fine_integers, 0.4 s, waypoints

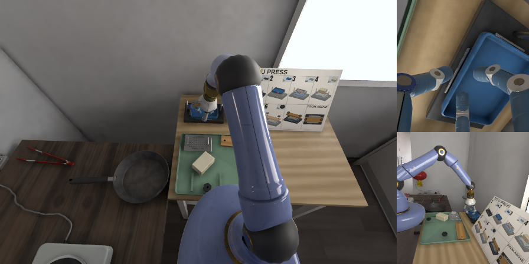R 606 144 60, 14 15 -98, 99 -5 13, 33, tips 0 -23 146, 20 12 146, -24 13 147. Base. Camera 12 153 774, 56 2 -83, 3 -100 0
60587,14429,5951,-22420,-21606,-3211,3287,0,-2327,14632,1968,1199,14640,-2354,1320,14746,0,0,0

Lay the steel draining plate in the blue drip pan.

54359,17492,8853,-28906,-13603,-3498,3070,0,-2384,14549,1910,1135,14553,-2054,1120,14646,27,24,14
